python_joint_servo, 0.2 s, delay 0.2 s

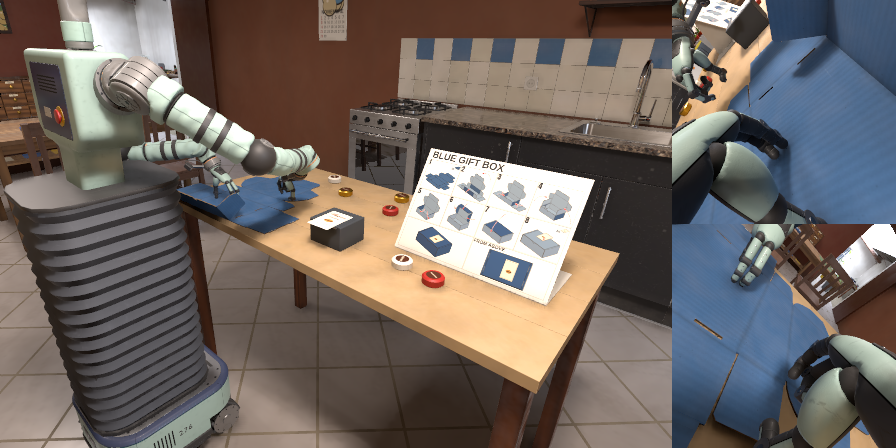R joints 41 41 -45 69 116 -65 -52, 502 -181 40, 3 12 -99, 21 97 12, 28, tips 13 11 90, 13 68 91, 5 36 63. L joints 24 22 -39 93 71 -73 -13, 395 35 14, 1 -1 -100, -27 96 -1, 69, tips 12 4 104, 18 -80 105, 3 -77 104. Torso joints 327. Base. Camera -392 -1217 545, 68 61 -41, 67 -74 1
right.servo_j([0.708, 0.716, -0.788, 1.198, 2.027, -1.131, -0.900])
right.gripper.move(0.028)
right.move_thumb(0.013, 0.011, 0.090)
right.move_index(0.013, 0.068, 0.091)
right.move_middle(0.005, 0.036, 0.063)
left.servo_j([0.423, 0.384, -0.681, 1.628, 1.235, -1.282, -0.235])
left.gripper.move(0.069)
left.move_thumb(0.012, 0.004, 0.104)
left.move_index(0.018, -0.080, 0.105)
left.move_middle(0.003, -0.077, 0.104)
torso.move(0.327)
base.move(0.000, 0.000, 0.000)

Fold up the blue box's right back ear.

right.servo_j([0.702, 0.659, -0.771, 1.078, 2.046, -1.147, -1.004])
right.move_thumb(0.014, 0.011, 0.090)
left.servo_j([0.415, 0.379, -0.681, 1.602, 1.235, -1.260, -0.267])
left.gripper.move(0.068)
left.move_thumb(0.013, 0.001, 0.105)
left.move_middle(0.003, -0.080, 0.105)
